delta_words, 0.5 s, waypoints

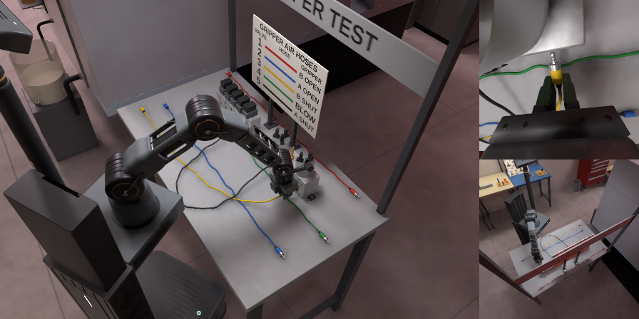R 160 1171 882, 15 98 9, 54 0 -84, 15. Base. Camera 1227, 0 75 67, 100 0 0

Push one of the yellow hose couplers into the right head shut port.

R right 10 up 2 away 8 close 15 B500500500
